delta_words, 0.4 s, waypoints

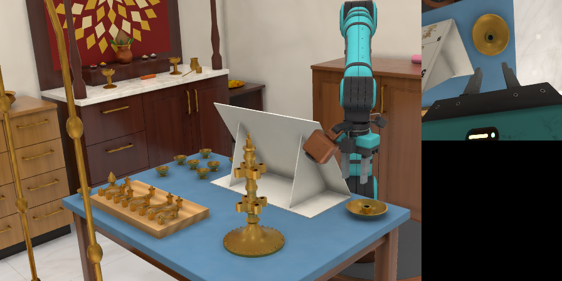R 344 516 1294, -2 100 3, 68 3 -74, 44. Base. Camera 642, -2 29 96, 100 7 0

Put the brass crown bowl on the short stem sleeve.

R right 42 down 64 away 32 tipnear 1 ccw 5 tipright 1 B500500500
